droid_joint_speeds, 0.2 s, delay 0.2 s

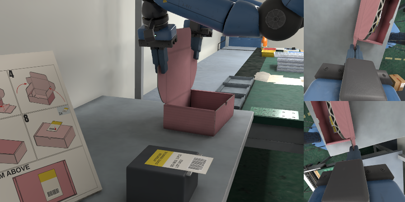R joints 0 26 83 19 -108 -83, 579 -145 191, -2 31 -95, 100 -2 -2, 2. L joints 0 25 84 19 -108 -81, 577 142 188, -1 -31 -95, -100 -4 2, 6. Torso joints 806. Base. Camera 158 1086 358, 41 -87 -25, -90 -43 2

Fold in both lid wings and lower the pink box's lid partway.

[-0.07, -0.23, 0.33, -0.12, 0.17, 0.93, 0.97, -0.07, -0.23, 0.35, -0.14, 0.15, 0.94, 0.96, 0.000, 0.000, 0.000, 0.00]
